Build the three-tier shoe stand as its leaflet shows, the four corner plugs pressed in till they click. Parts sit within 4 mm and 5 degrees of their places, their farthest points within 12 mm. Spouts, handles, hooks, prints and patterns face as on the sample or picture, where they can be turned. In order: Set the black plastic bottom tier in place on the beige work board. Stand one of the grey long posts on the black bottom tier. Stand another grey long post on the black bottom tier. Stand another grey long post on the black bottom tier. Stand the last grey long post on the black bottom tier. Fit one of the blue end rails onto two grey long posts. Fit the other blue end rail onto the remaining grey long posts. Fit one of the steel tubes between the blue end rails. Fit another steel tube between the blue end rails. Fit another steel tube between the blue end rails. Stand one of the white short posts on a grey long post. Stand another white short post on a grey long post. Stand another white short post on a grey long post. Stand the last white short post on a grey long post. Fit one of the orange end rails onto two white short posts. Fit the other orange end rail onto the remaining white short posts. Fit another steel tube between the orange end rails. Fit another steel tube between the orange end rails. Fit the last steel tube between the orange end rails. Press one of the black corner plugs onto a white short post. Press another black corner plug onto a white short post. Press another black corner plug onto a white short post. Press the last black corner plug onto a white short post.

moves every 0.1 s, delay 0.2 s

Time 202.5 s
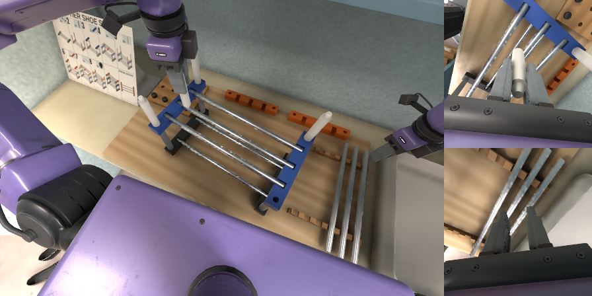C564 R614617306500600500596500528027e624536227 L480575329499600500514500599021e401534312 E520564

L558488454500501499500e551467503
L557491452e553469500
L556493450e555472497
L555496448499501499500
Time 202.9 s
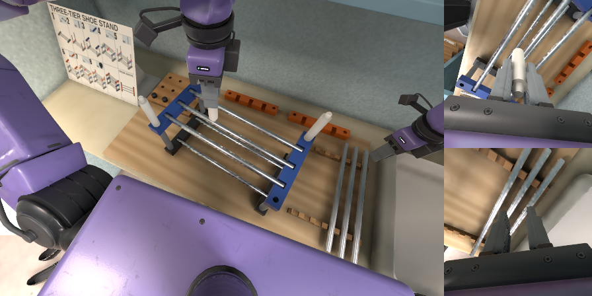C564 R614617306500600500596500528027e623537227 L499571314499600501515500599021e418522313 E520564

L553499447
L549504444499501499500
L545510442499501499500e553485487
L538518442e550490488
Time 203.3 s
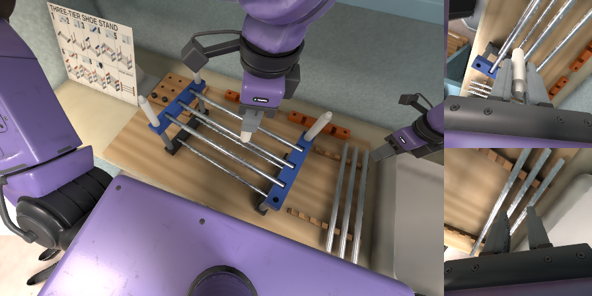C564 R614617306500600500596500528027e623536227 L516569297499600501516500599021e436513310 E520564

L532526446499501499500
L523535456
L515540467
L507537480
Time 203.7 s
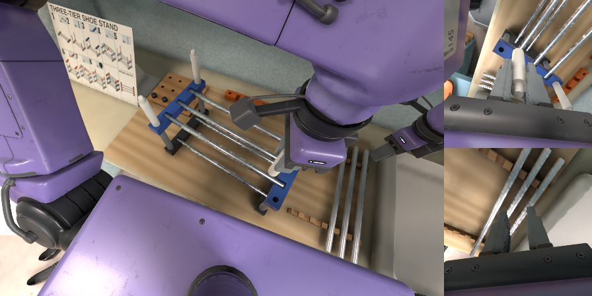C564 R614617306500600500596500528027e623536227 L529576279499600501517500599021e452510306 E520564

L503529490
L501517496
hold
hold
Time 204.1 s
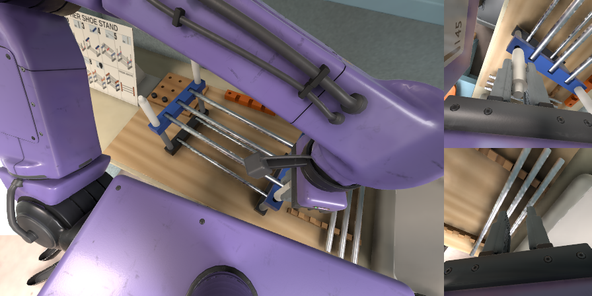C564 R614617306500600500596500528027e623537227 L531587273500600500517500599021e457511306 E520564

hold
hold
L500501500
L500502501
L500504501
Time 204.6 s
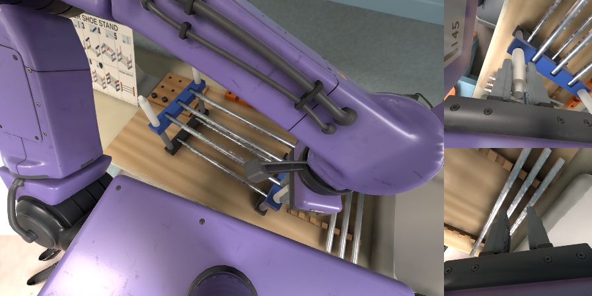C564 R614617306500600500596500528027e623537227 L532588273500600500517500599021e458511306 E520564

L500506500e502504504
L500507500
L500507500
L500506501
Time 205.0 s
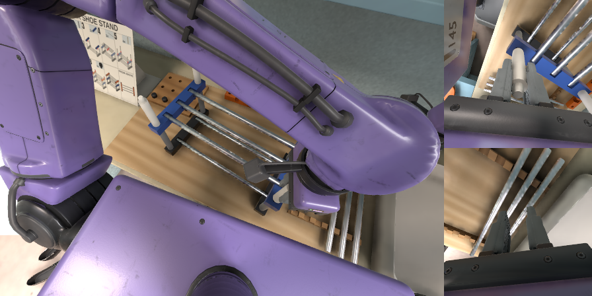C564 R614617306500600500596500528027e624536227 L532590273500600500517500599021e458512306 E520564

L500508501
L500509500
L500510500
L500511501
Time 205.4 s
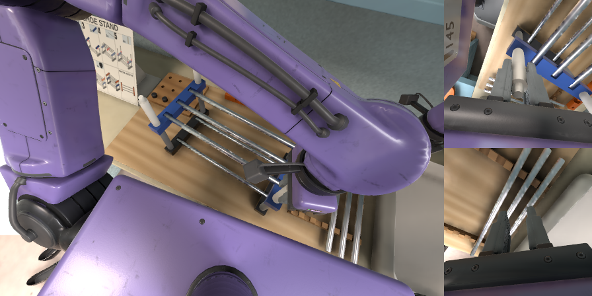C564 R614617306500600500596500528027e624536227 L532591273500600500517501599021e459513307 E520564

L500513501
L500513501500500501500
L500513501
hold
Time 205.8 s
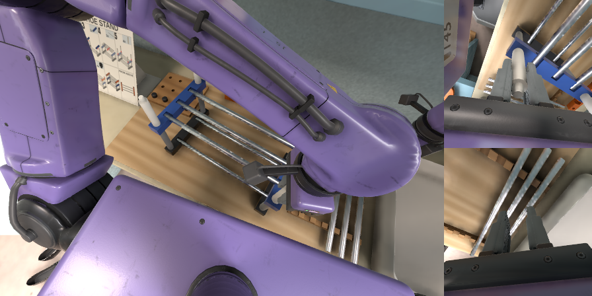C564 R614617306500600500596500528027e624537227 L532593273500600500517500599021e460513307 E520564

L500510501
L500508501
L500506501
L500504501
L500502501499500500500
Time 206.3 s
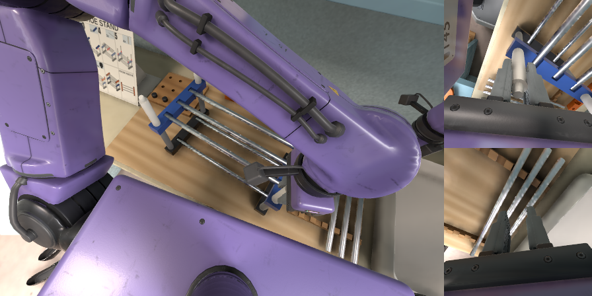C564 R614617306500600500596500528027e624537227 L532593273500600500517500599021e460513307 E520564

L500501501
hold
hold
L500500500500500500500
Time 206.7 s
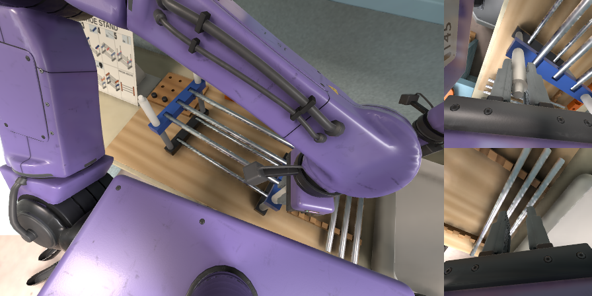C564 R614617306500600500596500528027e624536227 L532592273500600499517501599021e459513307 E520564

hold
hold
hold
L500500500500500500517
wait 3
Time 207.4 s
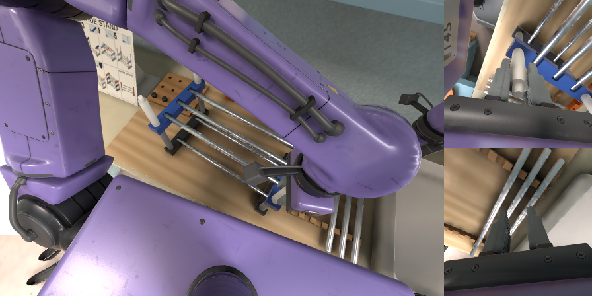C564 R614617306500600500596500528027e623536227 L532593273500600499517501599038e459513307 E520564

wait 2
L500492500
L500482500
L500468500
L499460501
L498462504e487495496
